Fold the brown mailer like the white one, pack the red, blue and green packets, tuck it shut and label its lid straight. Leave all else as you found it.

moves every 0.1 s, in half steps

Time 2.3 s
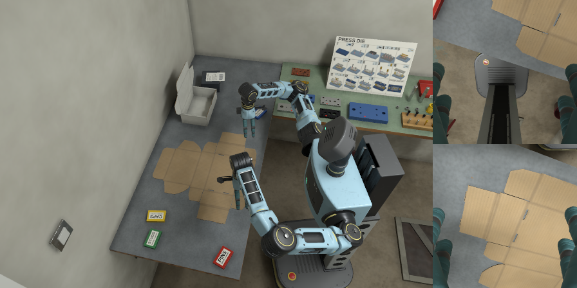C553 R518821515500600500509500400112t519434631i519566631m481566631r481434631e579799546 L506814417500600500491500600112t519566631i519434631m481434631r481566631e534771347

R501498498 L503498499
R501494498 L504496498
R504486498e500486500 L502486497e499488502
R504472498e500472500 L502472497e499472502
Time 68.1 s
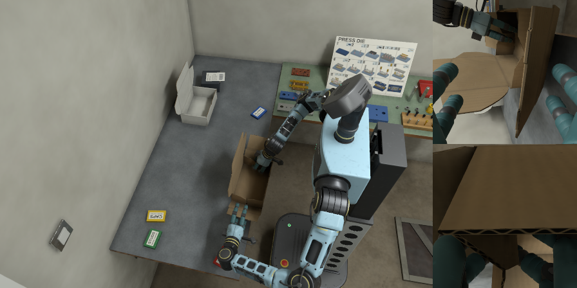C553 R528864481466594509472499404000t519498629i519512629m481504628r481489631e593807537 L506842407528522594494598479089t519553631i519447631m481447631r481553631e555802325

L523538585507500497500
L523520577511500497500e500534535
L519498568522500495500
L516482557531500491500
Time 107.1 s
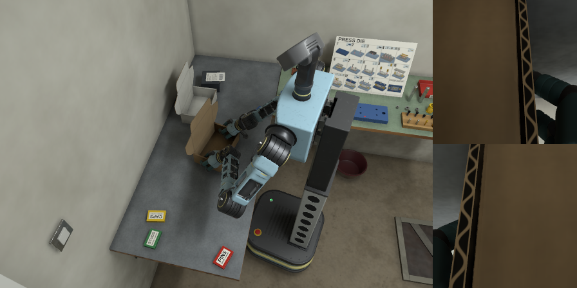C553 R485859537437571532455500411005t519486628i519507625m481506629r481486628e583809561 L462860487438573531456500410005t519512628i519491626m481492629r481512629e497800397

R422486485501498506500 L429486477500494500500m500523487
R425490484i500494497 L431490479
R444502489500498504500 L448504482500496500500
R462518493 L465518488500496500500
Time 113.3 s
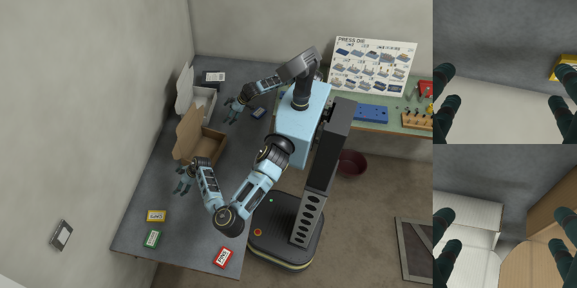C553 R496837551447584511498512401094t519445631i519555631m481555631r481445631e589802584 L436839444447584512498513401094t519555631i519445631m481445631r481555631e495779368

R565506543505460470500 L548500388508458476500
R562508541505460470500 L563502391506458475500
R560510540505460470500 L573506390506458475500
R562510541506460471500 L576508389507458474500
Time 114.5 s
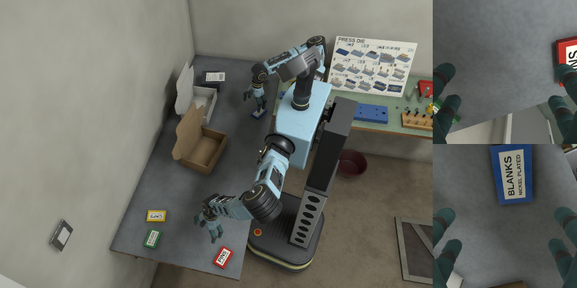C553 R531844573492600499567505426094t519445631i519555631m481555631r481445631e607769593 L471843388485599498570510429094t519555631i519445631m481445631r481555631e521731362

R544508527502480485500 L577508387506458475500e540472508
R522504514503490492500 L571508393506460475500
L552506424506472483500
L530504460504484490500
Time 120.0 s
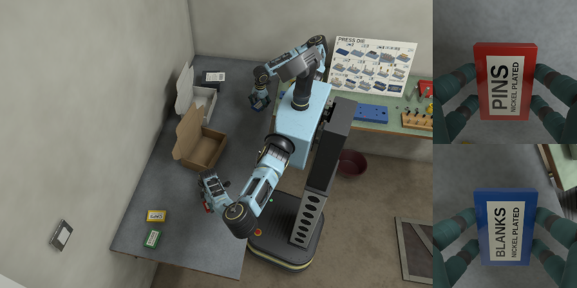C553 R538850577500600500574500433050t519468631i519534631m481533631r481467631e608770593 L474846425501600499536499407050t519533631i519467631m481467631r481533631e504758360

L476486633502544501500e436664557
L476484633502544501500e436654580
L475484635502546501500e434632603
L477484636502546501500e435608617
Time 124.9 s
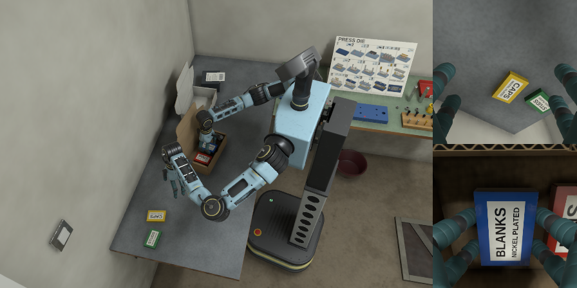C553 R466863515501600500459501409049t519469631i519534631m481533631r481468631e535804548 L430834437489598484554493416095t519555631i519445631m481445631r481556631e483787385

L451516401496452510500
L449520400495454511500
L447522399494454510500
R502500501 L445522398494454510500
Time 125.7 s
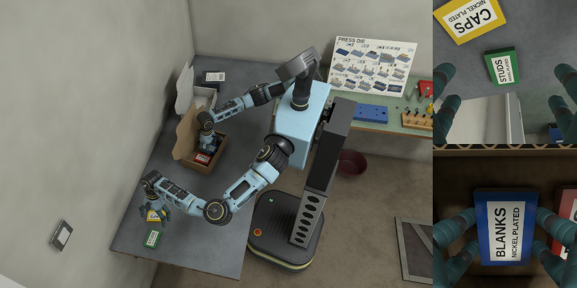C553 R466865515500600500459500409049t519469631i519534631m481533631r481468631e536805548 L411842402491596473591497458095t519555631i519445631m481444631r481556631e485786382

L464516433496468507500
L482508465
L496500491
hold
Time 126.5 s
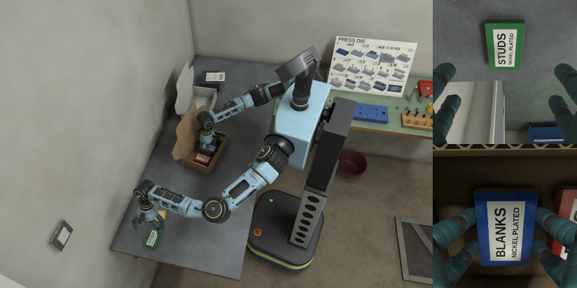C553 R466865515500600500458500409049t519469631i519534631m481533631r481468631e536805548 L406844393492595470596499471095t519555631i519445631m481445631r481556631e483786384

Rt500501500i500501500m500501500r500501500 L497546486499500502500
R503494502t500498500i500502500m500502500r500498500 L495576478499498502500t500489500i500511500m500511500r500489500
R503486502t500496500i500504500m500504500r500496500 L493590472t500489500i500511500m500511500r500489500
R502466501t500490500i500508500m500508500r500491500 L495586474t500489500i500511500m500512500r500488500
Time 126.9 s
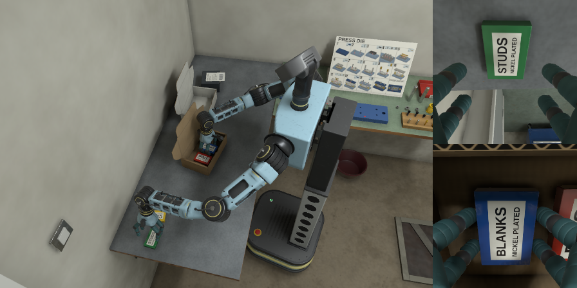C553 R467865516500600500458500409054t519466631i519537631m481536631r481466631e536804549 L405854390492595470596500472068t519541631i519457631m481458631r481542631e483789387

R503442499 L498570477t500489500i500511500m500512500r500489500
R503422502i500504500m500504500 L500548486t500498500i500503500m500503500r500497500
R505412503500498500500t500499500 L501526494t500493499i500511499m500510499r500490499
R507408511499494502500r500499500 Lr500491498
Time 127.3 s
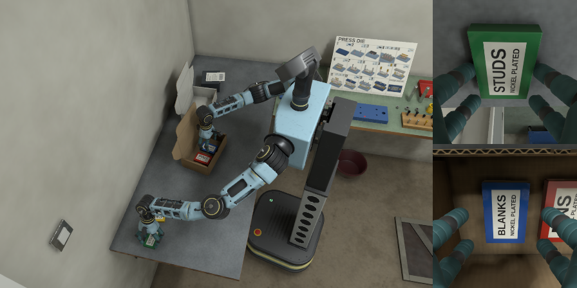C553 R467855515500600500459500409068t519458631i519543631m481542631r481458631e535802551 L404864387492595470596500472053t519534631i519465631m481466631r481534631e482792390

R510408518498486503500 L503502499t500491498i500512498m500510498r500489498
R515410528499478506500 Lt500489498i500514497m500509498r500491498
R520412540497472508500 Lt500489498i500516497r500492499
R523416550496464510500 Lt500488498i500517497m500508498r500492498
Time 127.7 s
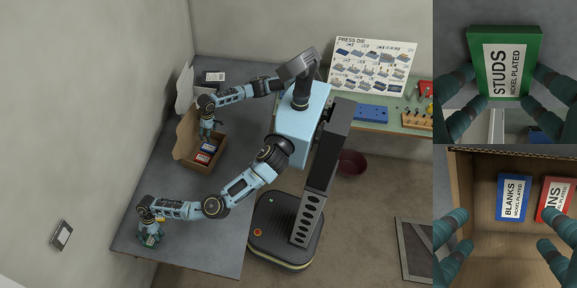C553 R468838520496600499469498405068t519458631i519543631m481542631r481458631e536799558 L404864387491595470596500472049t519532631i519466631m481474630r481525630e482793390

R525418555497458512500e526464572 Lt500490499i500515498m500506499r500494499
R525422558496454514500e530456577 Lt500491499i500512498m500504499r500496499
R525430555496452514500e531458571 Lt500493499i500510499m500502500r500498500
R522438551494452513500 Lt500494499i500509499m500501500r500499500
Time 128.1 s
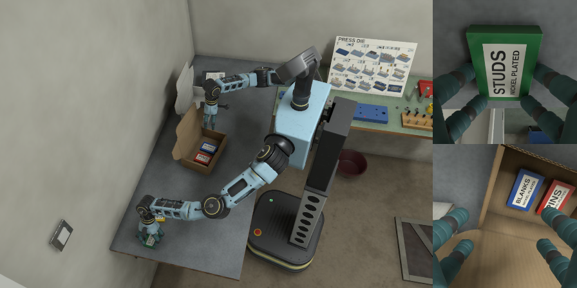C553 R472825529489599495494494400068t519458631i519543631m481542631r481458631e541793570 L404864387491595470596500472049t519532631i519466631m481474630r481525630e482793390

R518444544494452513500 Li500508499m500499500r500501500
R514452539496452514500 L503488502
R510458534496454514500 L504464505i500508499e500482486
R508464533496454514500 L505434510i500509499m500502500r500499500
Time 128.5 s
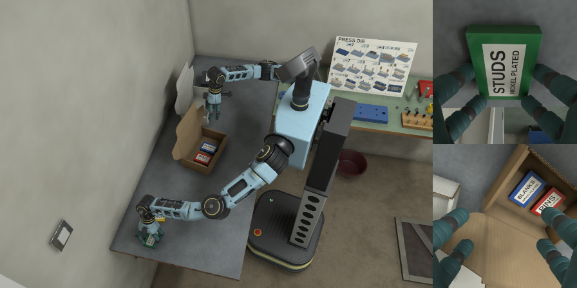C553 R474817535483598488522492403068t519458631i519543631m481542631r481458631e546789577 L404863387491595470596500472050t519532631i519466631m481473630r481525630e483792389

R506466532495454516500 L508410514i500511499m500504500r500498500
R503470533495452516500 L509416512t500493499i500512498m500504499r500497499
R497474536495452516500 L506442509i500511498
R487480539495452516500 Li500510499m500503500r500499500
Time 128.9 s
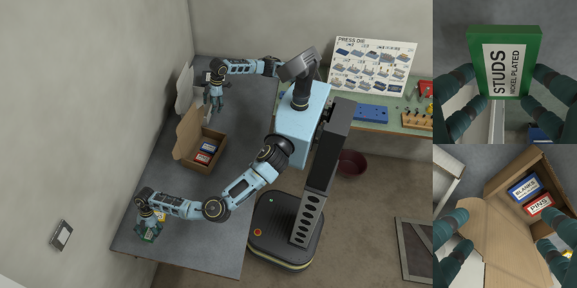C553 R474811541479596480549492413068t519458631i519543631m481542631r481458631e550787581 L405850389491595470596500472050t519532631i519466631m481474630r481525630e483787385

R481484542495454516500 Lt500494500i500509499m500502500
R474488545495454516500
R468492548495454516500 Lr500500501
R464496551495452516500 Lt500495499i500508499m500501500r500501500
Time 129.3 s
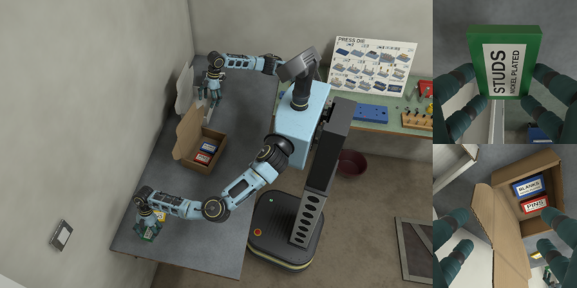C553 R469809548478593471571495430068t519458631i519543631m481542631r481458631e551786582 L405849389491595470596500472050t519532631i519466631m481474631r481525630e483787385

R461498551495452516500 Li500506499m500499500r500502500
R468498544496462514500 Lt500496499i500505499m500498500r500503500
R480498528499476509500
Lt500495500i500509499m500501500r500499500
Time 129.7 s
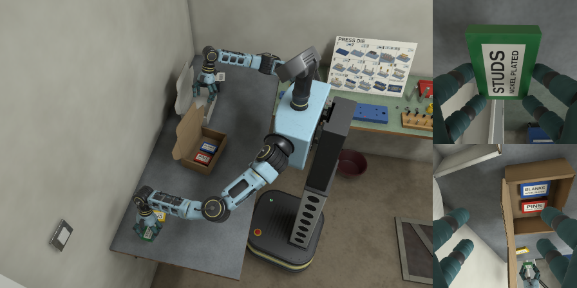C553 R463809555479591463586499448068t519458631i519543631m481542631r481458631e548784581 L405849389491595470596500472051t519532631i519465631m481472631r481527630e483787385

Lt500493499i500512498m500505499r500496499
Lt500492499i500514498m500507499r500494499
Lt500493499i500512498m500505499r500496499
Lt500494499i500509499m500502499r500499500
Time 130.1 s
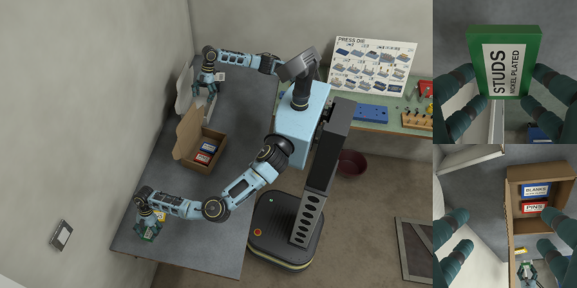C553 R463809555479591464586500450068t519458631i519543631m481542631r481458631e547783581 L405849389491595470596500472050t519532631i519466631m481474631r481525630e483787385

Lt500495499i500507499m500500499r500501500
R505500503 L503496502t500496499i500506499m500499500r500503500
L505496503r500503501
Lt500495499i500509499m500502500r500499500
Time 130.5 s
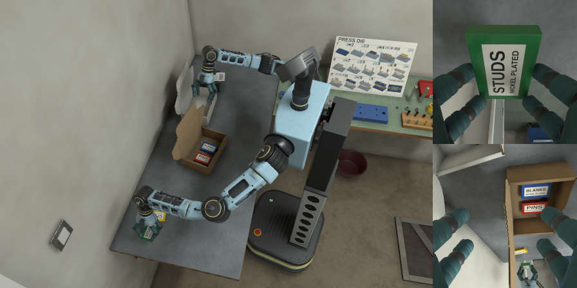C553 R463809555479591464586500449068t519458631i519543631m481542631r481458631e548784581 L405849389491595470596500472051t519532631i519465631m481473630r481527630e483787385

Lt500492499i500513498m500506499r500495499
Li500514498m500506499r500494499
Li500513498
Lt500493499i500511498m500504499r500498499
L506496506500504500500t500494499i500509499m500502500r500499500
L521492534500516500500i500508499m500501500r500501500
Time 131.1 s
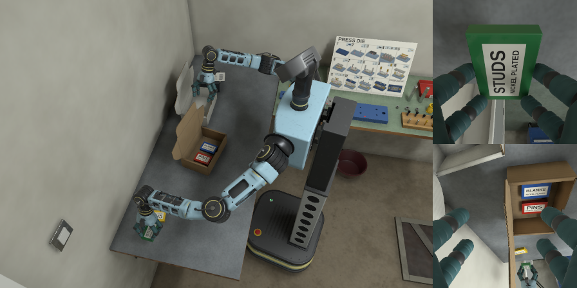C553 R463809555479591464586500449068t519458631i519543631m481542631r481458631e548784581 L405849390491595470596500471050t519532631i519466631m481474630r481525630e483787384

L540490569500532500500t500495499
L553488594500542500500
L560488605500548500500
L560486608500548500500t500493500i500510499m500503500r500498500
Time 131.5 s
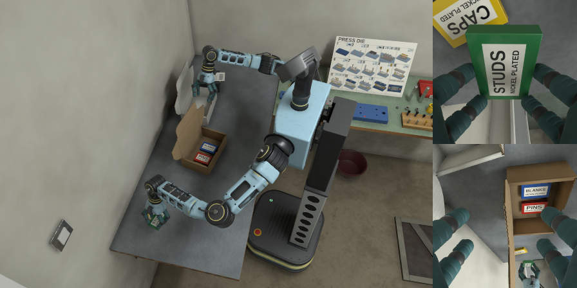C553 R463809556479591464586500449068t519458631i519543631m481542631r481458631e548784581 L413848405483595472586500449050t519532631i519466631m481474630r481526630e487787380

L560488608501548498500t500493499i500511498m500504499
L560488608501550498500r500497499
L559488610501550498500i500510499m500502499r500499500
L560486612501550498500t499494499i500508499m500501500
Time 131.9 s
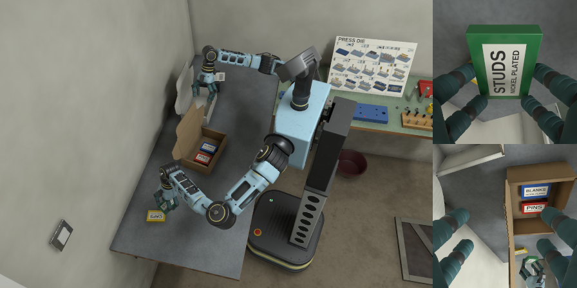C553 R463809556479591464586500449068t519458631i519543631m481542631r481458631e548784581 L422846423477595478568500427050t519532631i519466631m481474630r481525630e488788379

L560486612501550498500r500501500
L559486614501548498500
L560486617500548500500
L558486618500548500500e480520544
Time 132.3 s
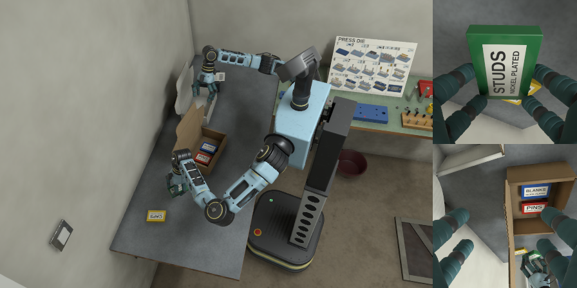C553 R463809556479591464586500449068t519458631i519543631m481542631r481458631e548784581 L431844443472595485545500411050t518532631i519466631m481473631r481526630e486791383

L558486618500550500500m500502499r500499500
L557486620501550498500i500509499m500503499r500498500
L559486621501550498500
L559486621501548498500i500510499
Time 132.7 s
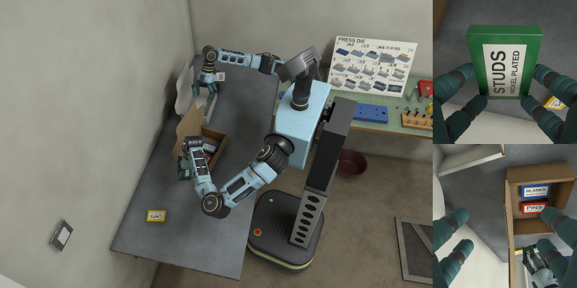C553 R463809556479591464586500449068t519458631i519543631m481542631r481458631e548783581 L440842461469595493521499402050t518532631i519466631m481474630r481525630e482795393

R503498499 L558486623500548500500i500509499
L555490624500548500500
L554492625502550501500
L553496627503550499500
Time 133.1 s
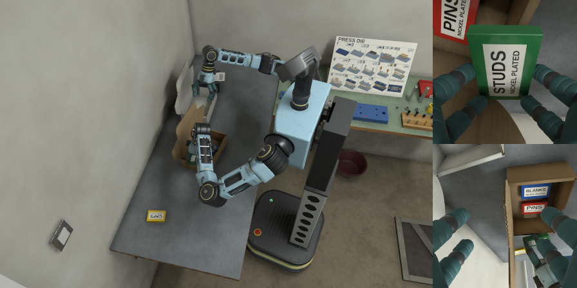C553 R463809556479591464586500449068t519458631i519543631m481542631r481458631e548783581 L450840485469595502489499401050t518532631i519466631m481474630r481525630e479798406

L552500626503548499500i500508499m500502500r500500499
L546508620500546500500
L540520607500540500500r500501500
L530542577500530500500i500509499m500503499r500499500
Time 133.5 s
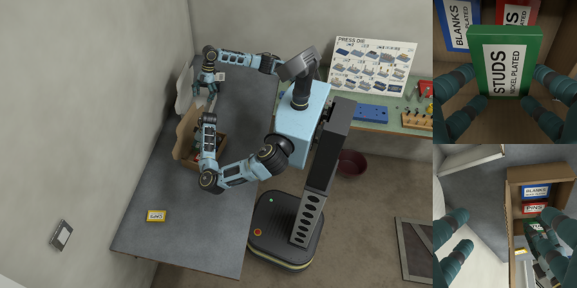C553 R463809556479591464586500449068t519458631i519543631m481542631r481458631e548783581 L457843505471595510464499407050t518532631i519466631m481473631r481525630e478800422

L519564549503520499500t501493499i500510499m500504499r500498500
L511578521
L504580505
L501568498
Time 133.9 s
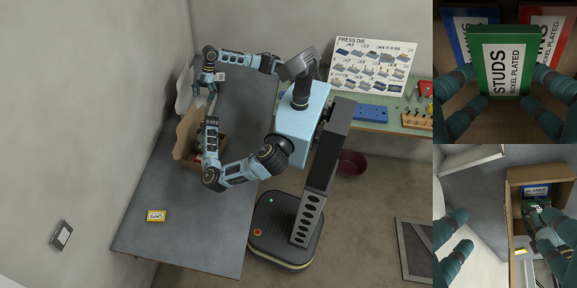C553 R463809556479591464586500449068t519458631i519543631m481542631r481458631e548783581 L459854509472595512458499409050t519532631i519466631m481474630r481525630e481803426

L500550496
L500530496m500503500r500499500
Li500509499
Lt499494500m500502500
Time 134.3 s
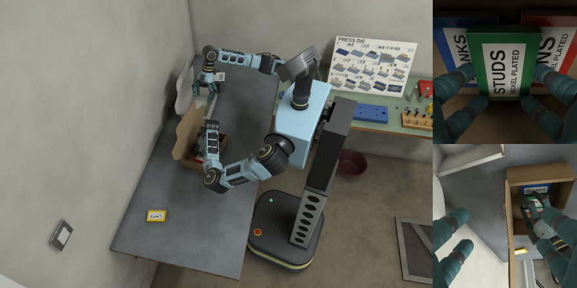C553 R464809556479591464586500449068t519458631i519543631m481542631r481458631e548783581 L459860509472595513458500409050t519532631i519466631m481474631r481525630e482805426

hold
Li500508499m500501499
Lt500495499r500501500
L501498498i500507499m500500499
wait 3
L501500498t500497499i500504499
Lt500499500i500501500
Lt500502500i500498500m500498500r500502500
Lt500504500i500496500m500496500r500504500
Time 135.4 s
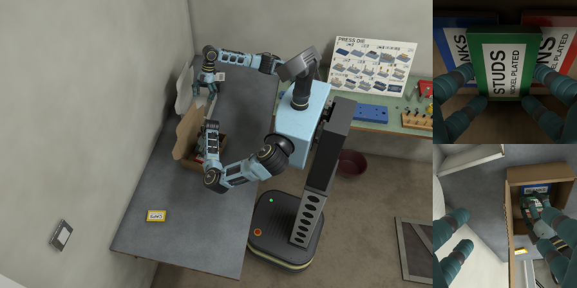C553 R463809556479591464586500449068t519458631i519543631m481542631r481458631e548783581 L459860509472595513458500409053t519533631i519464631m481473630r481526630e482805426

Lt500508500i500492500m500489501r500512501
Lt500509500i500492500m500487501r500514501
Lt500505500i500496500
Lm500494500
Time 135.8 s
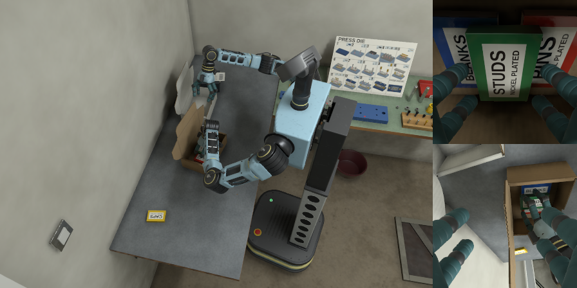C553 R463809556479591463586500449068t519458631i519543631m481542631r481458631e548783581 L459860509472595513458500409068t518542631i519457631m481461631r481539631e482805426

Li500501500m500497500r500503500
hold
L501496498
L502490497
L502474497
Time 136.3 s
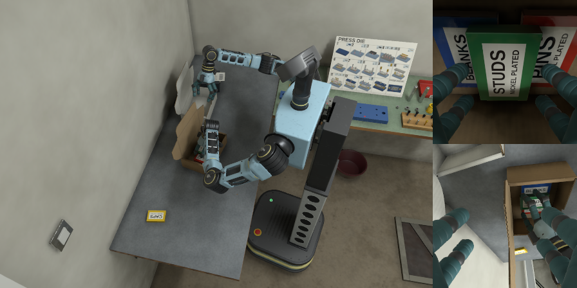C553 R463809556479591463586500449068t519458631i519543631m481542631r481458631e548783581 L459860509472595513458500409068t518542631i519458631m481459631r481541631e482805426

L501446498
L501422498
L501406498
L501412498
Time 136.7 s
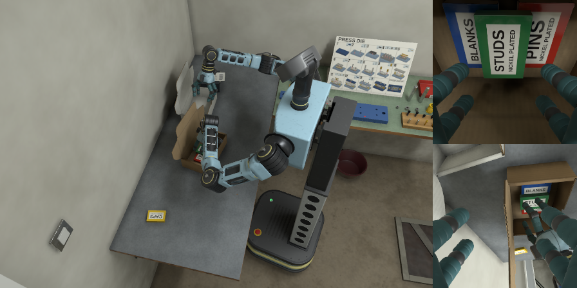C553 R463809556479591463586500449068t519458631i519543631m481542631r481458631e548783581 L459851509472595513458500409068t518542631i519458631m481459631r481541631e480802426

L503440499
hold
hold
hold
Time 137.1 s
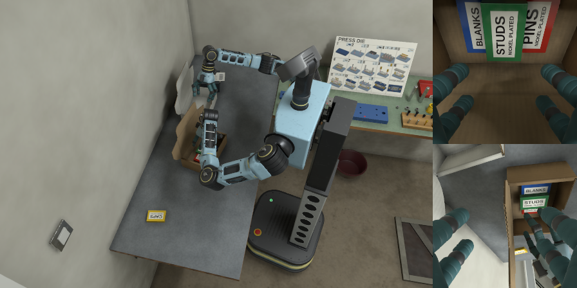C553 R463809556479591463586500449068t519458631i519543631m481542631r481458631e548783581 L459841509472595513458500409068t518542631i519458631m481459631r481541631e479800426

hold
hold
hold
L500500496
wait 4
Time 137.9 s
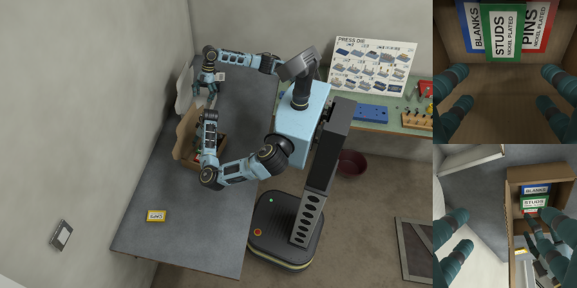C553 R463809556479591464586500449068t519458631i519543631m481542631r481458631e548783581 L459841509472595513458500409068t518542631i519458631m481459631r481541631e479800426

Rt500510500i500491500m500491500r500510500 L492472474505514503500t500490500i500509500m500510500r500490500
Rt500512500i500489500m500488500r500512500 L483444452510528506500t500488500i500512500m500513500r500488500
Rt500512500i500489500m500488500r500512500 L475422433514538508500t500488500i500512500m500512500r500488500
Rt500505500i500489500m500489500r500510500 L476416429514542508500t500497500m500502500
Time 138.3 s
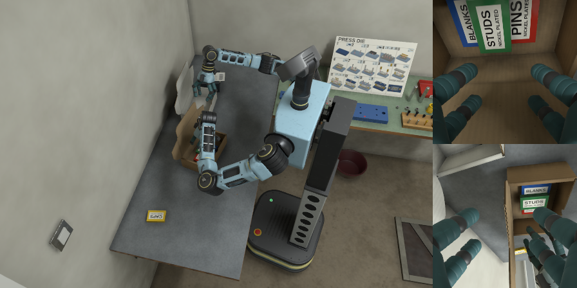C553 R463809556479591463586500449051t519468631i519535631m481534631r481466631e548783581 L457836505471594519450502413050t518532631i519466631m481468631r481533631e477797417

Rt500505500i500495500m500495500r500505500 L476416429514544508500t500496499i500506499m500506499r500493499
Rt500504500i500494500m500496500r500504500 L475416430514544508500t500495500i500505500m500505500r500496500
Ri500494499m500495499r500505499 L472422431514544508500r500497500
Rt500501500i500498500m500499500r500501500 L471426433514542508500t500497500i500506499m500505500r500494499
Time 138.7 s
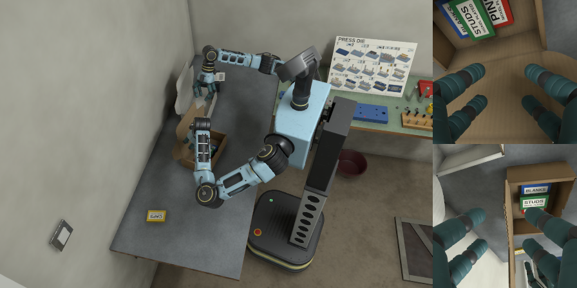C553 R463809556479591463586500449035t519474631i519526631m481526631r481474631e548783581 L452820492474590535427506431035t519526631i519474631m481474631r481526631e477790399

Ri500499500m500499500r500501500 L469436436515542507500t500492498i500514496m500513497r500486496
L469442441516542508500t500500501i500500501m500500501r500501500
L465452446516544508500t500502501i500496501m500497501
L463460449515544509500r500507502
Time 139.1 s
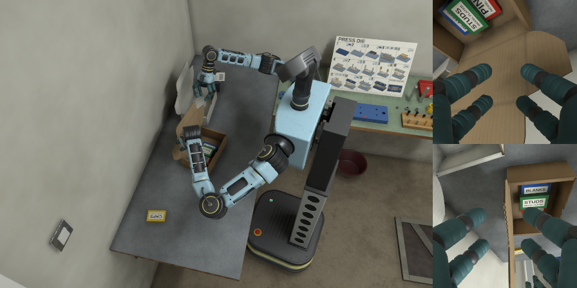C553 R463809556479591463586500449034t519475631i519525631m481525631r481475631e548783581 L447810482481585549412508452029t519524631i519478631m481478631r481522630e481784385

L461470453514542508500
L459476456514542508500
L458484458516542508500m500499500
L457492459516544508500
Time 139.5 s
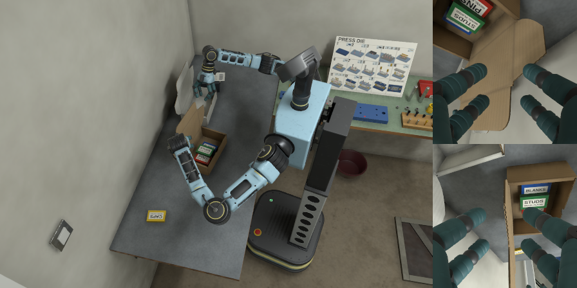C553 R463809556479591464586500449034t519475631i519525631m481525631r481475631e548783581 L440806475491580559403507476033t518525631i519475631m481476631r481525631e485781379

L455510463515542509500
L452534468515542509500
L449562473515542509500
L449576476515540509500
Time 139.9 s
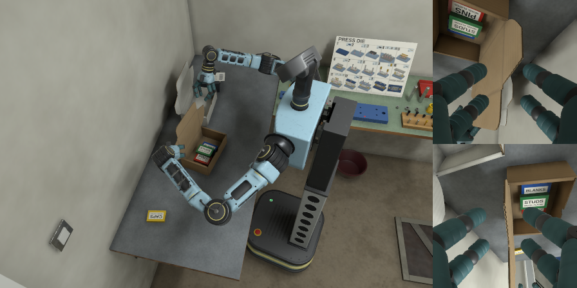C553 R463809556479591464586500449034t519475631i519525631m481525631r481475631e548783581 L432810469503574567400503501033t519525631i519475631m481475631r481525631e485783380

L465560485510530506500
L484534492
hold
hold
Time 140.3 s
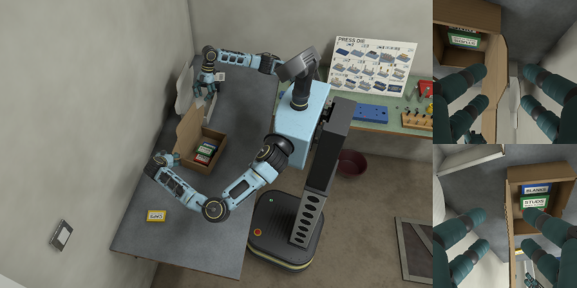C553 R463809556479591464586500449034t519475631i519525631m481525631r481475631e548783581 L427818467511571570401501515033t518525631i519475631m481475631r481525631e484787384

hold
hold
hold
hold
L502498501
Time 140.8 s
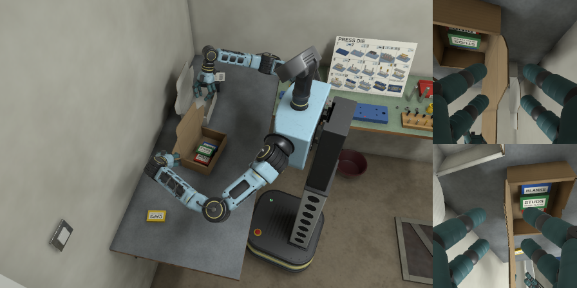C553 R463809556479591464586500449034t519475631i519525631m481525631r481475631e548783581 L427818467510571570401500514033t519525631i519475631m481475631r481525631e484787384

hold
L502498501
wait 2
R499522490500502500500t500505500i500494500m500495500r500505500 L505516519501500503500t500494500i500505500m500505500r500495500
R495544481500504500500 L508534536
R492558474t500505500i500494500m500495500r500505500 L510546548t500494500m500505500r500495500
